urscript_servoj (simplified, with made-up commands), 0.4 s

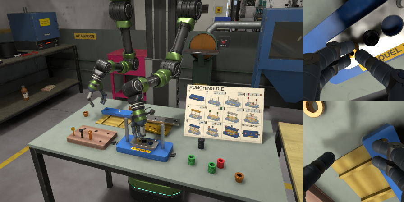R joints 5 -19 127 -17 -71 -155, 393 -278 972, 0 0 -100, -86 50 1, 49, tips 0 -34 146, 12 32 147, -12 32 147. L joints -16 30 66 -29 -81 -116, 651 95 955, -9 -10 -99, 67 73 -13, 2, tips 0 10 145, 12 -7 147, -12 -10 147. Torso joints 754. Base. Camera 1504 453 1540, -87 -29 -40, -31 95 -2
right: servoj([0.0870, -0.3300, 2.2087, -0.2912, -1.2458, -2.6999])
right: rq_move(156)
right: set_thumb([0.000, -0.034, 0.146])
right: set_index([0.012, 0.032, 0.147])
right: set_middle([-0.012, 0.032, 0.147])
left: servoj([-0.2785, 0.5185, 1.1568, -0.5032, -1.4169, -2.0251])
left: rq_move(251)
left: set_thumb([0.000, 0.010, 0.145])
left: set_index([0.012, -0.007, 0.147])
left: set_middle([-0.012, -0.010, 0.147])
set_torso([0.754])
set_base([0.000, 0.000, 0.0000])

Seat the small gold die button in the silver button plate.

right: servoj([0.0867, -0.3275, 2.2066, -0.2914, -1.2471, -2.7000])
right: set_middle([-0.012, 0.033, 0.146])
left: servoj([-0.2780, 0.5241, 1.1063, -0.5060, -1.3896, -2.0005])
left: rq_move(255)
left: set_thumb([0.000, 0.003, 0.143])
left: set_index([0.012, -0.004, 0.145])
left: set_middle([-0.012, -0.004, 0.145])
